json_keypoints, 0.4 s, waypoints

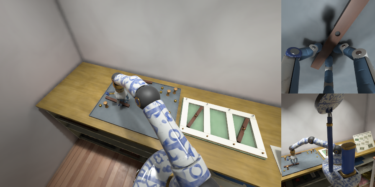R 458 478 26, 0 1 -100, 100 -9 0, 25, tips 0 -22 147, 15 11 146, -16 11 146. Base. Camera 12 176 773, 60 21 -78, 33 -94 0
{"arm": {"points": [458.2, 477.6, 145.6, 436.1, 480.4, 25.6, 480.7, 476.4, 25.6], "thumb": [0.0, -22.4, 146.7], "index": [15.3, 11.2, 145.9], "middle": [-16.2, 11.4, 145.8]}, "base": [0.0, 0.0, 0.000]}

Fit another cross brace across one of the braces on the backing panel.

{"arm": {"points": [458.4, 477.5, 144.8, 440.4, 479.8, 24.7, 476.9, 476.5, 24.8], "thumb": [0.0, 9.9, 125.6], "index": [-17.7, -10.0, 117.3], "middle": [16.8, -9.9, 118.0]}, "base": [0.1, -0.1, 0.000]}
